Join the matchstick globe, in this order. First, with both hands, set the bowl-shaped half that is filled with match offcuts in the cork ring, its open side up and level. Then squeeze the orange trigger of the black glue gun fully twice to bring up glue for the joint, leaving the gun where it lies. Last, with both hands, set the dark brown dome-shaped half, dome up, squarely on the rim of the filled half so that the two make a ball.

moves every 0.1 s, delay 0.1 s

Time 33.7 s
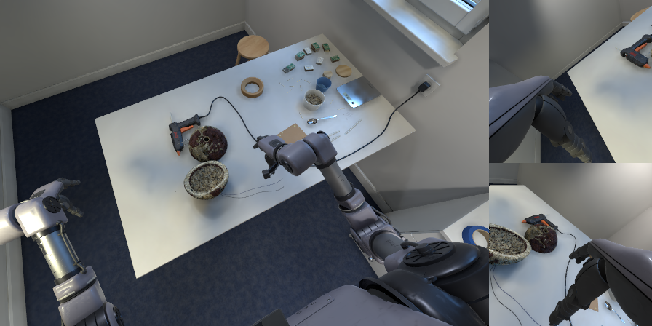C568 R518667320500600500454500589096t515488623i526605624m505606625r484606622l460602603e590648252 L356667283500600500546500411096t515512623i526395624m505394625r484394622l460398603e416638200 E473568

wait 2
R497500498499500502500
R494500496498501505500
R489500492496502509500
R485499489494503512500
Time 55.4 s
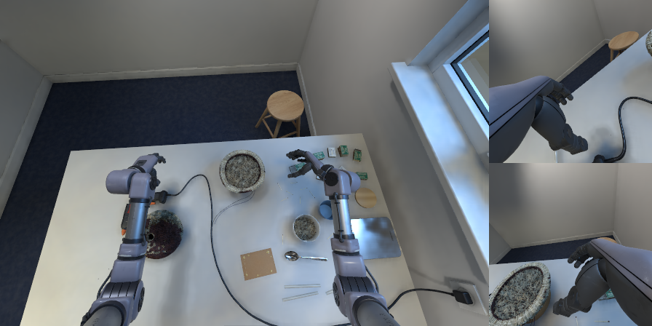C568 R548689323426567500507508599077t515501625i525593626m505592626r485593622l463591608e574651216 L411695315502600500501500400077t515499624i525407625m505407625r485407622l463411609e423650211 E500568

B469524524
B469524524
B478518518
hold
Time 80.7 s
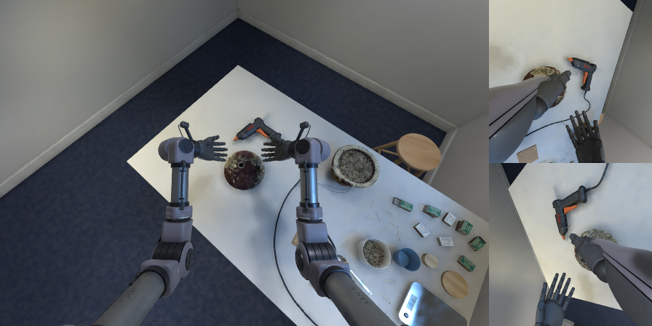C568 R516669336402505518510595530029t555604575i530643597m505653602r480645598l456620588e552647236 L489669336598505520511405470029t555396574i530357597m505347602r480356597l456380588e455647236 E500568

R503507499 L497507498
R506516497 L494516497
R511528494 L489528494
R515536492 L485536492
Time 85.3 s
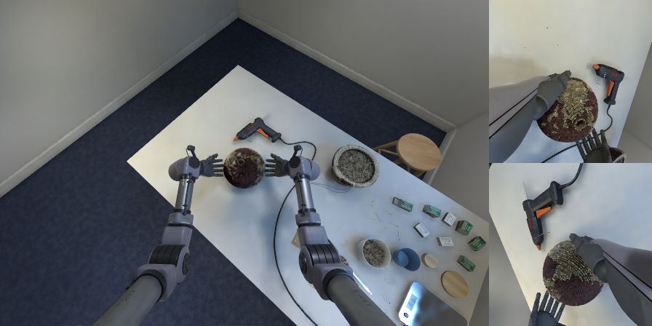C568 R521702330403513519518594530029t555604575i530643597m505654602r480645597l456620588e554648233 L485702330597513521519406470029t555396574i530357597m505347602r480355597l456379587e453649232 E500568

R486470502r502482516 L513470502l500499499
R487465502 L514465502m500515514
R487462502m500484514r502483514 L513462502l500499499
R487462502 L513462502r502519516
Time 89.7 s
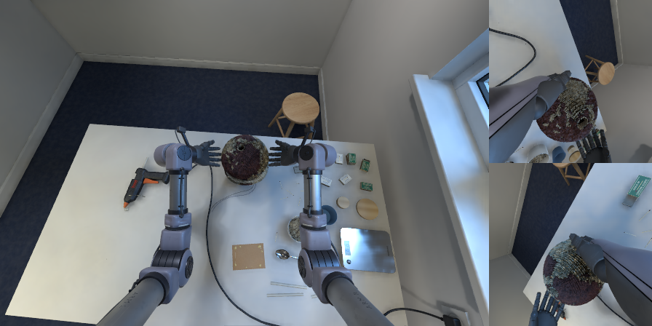C568 R521671335403512520517594529029t555604575i530643597m505653602r480645597l456619590e552648235 L484671335597512520517406470029t555396574i530357597m505347602r480355597l456378585e453648235 E500568

R491520498 L513520498m500508508
R490516499 L512515499
R490511500 L511510500
R489506500 L511506501
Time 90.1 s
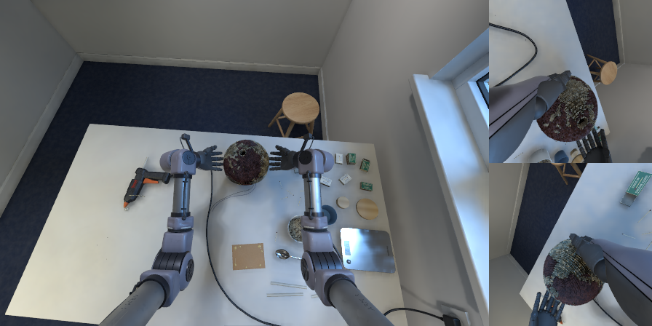C568 R522680334403511520517594530029t555604575i530643597m505653602r480645597l456620589e553648234 L485680334597512520517406470029t555396574i530357597m505347603r480355597l456378585e453648234 E500568

R489504500 L511505501m500507507
R489504500 L511504500
Rm500490510
L512501498r502516515
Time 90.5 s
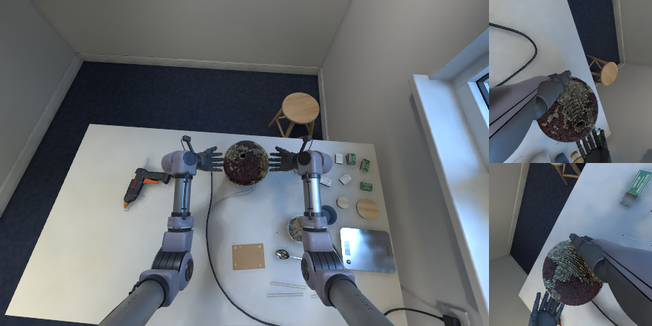C568 R522682335403512520518594530028t555604575i530643597m505651604r480643599l456620589e553648234 L485682335597512520518406470028t555396574i530357597m505348603r480356598l456378585e453648234 E500568

Rm500492508r502486512
Rr502487512 Lm500506506r502515514
R490500498m500493507r502487511 L510501498
R497500498 L503500498m500505505
R504500498m500494507r501488511 L496500498
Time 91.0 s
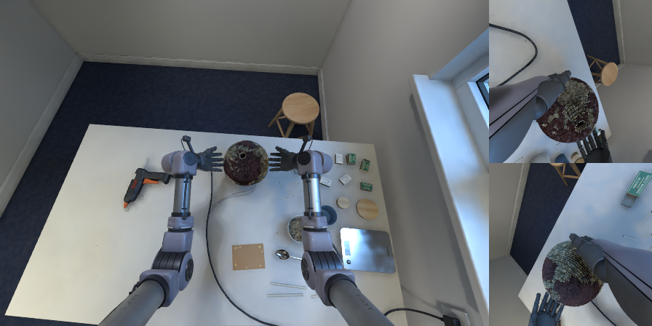C568 R523682335403511520517594530028t555604575i530643597m505651605r480642601l456620589e554648234 L484682335597512520517406470028t555396574i530357597m505349605r480357600l456378585e452648234 E500568

R510500498m500495505 L490500499
R515498499m500495505r501490508 L485499500m500501501r501511509
R520497499m500497502r501492506 L480497499m500496496r501507505
R524492496m500505495r500501500 L476492495m500494495r500499499
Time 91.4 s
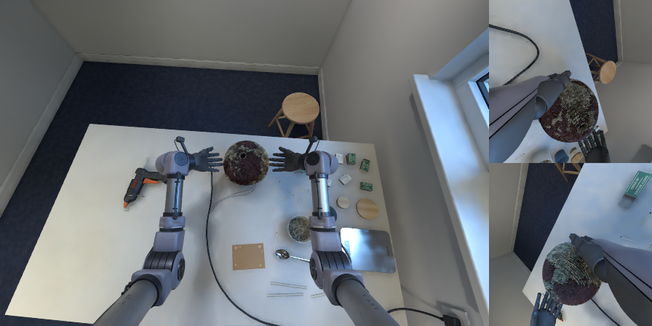C568 R529681334402506520511595530025t555604575i530643597m505645611r481630610l456620589e562648234 L478681334598506519512405470027t555396574i530357597m505352607r482370611l456378585e445648234 E500568

R526481490m500507493r499510492 L473480490m500495495r499489490
R526472485m500508492r499512489 L474472486r499488489
R522472486r499510490 L478472486m500498497r499491491
R518477489 L483477489m500497497r499494494
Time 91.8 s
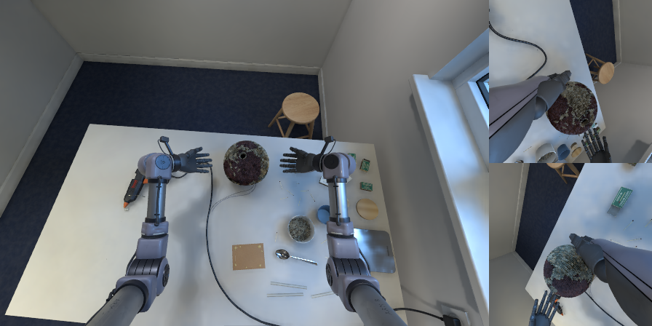C568 R540670328402505520511595529029t555604575i530643597m505653602r480643599l456620588e573648229 L467670329598505520511405470028t555396574i530357597m505348605r480358600l456378585e434649229 E500568

R513483492 L487483492m500497497r500497497
R507490495 L493490495m500498498
R503495498 Lm500499498
L499499500
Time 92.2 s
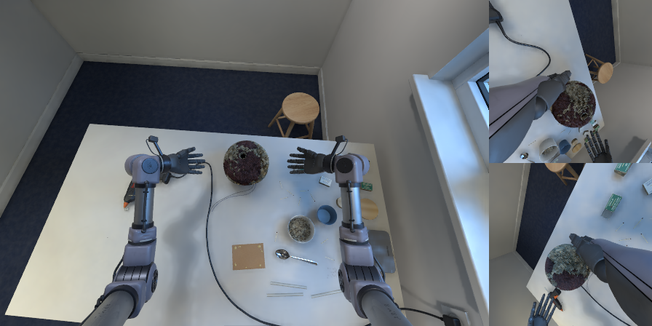C568 R543666327402505520510595529029t555604575i530643597m505654602r480645598l456620588e578648226 L464666327598505519511405470029t555396574i530357597m505346601r480355597l456378585e429649227 E500568

Lm500500499
R500500500 Lm500501501
hold
hold
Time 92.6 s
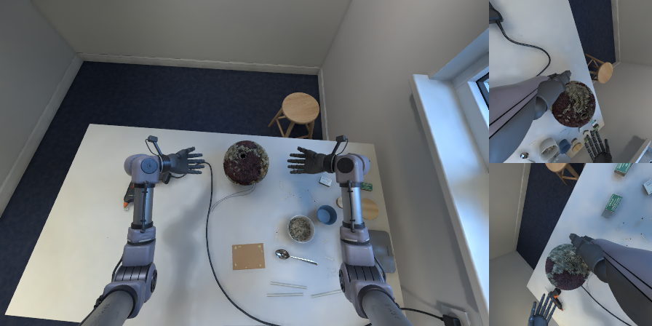C568 R543666327402504520510595529029t555604575i530643597m505654602r480645598l456620588e578648226 L464667327598505519510405470029t555396574i530357597m505346602r480355597l456378585e429649227 E500568

hold
hold
hold
hold
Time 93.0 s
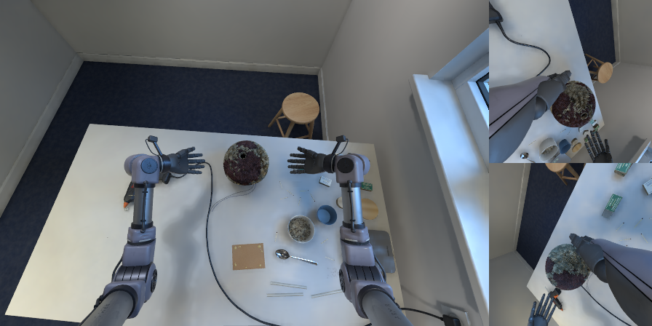C568 R543666327402504520510595529029t555604575i530643597m505654602r480645598l456620588e578648226 L464667327598505519510405470029t555396574i530357597m505347602r480355597l456378585e429649227 E500568

hold
hold
hold
hold
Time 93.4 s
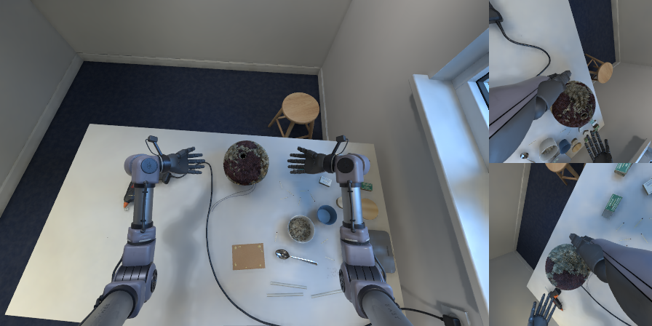C568 R543666327402504519510595529029t555604575i530643597m505654602r480645598l456620588e578648226 L464667327598505519510405470029t555396574i530357597m505347602r480355597l456378585e429649227 E500568

done
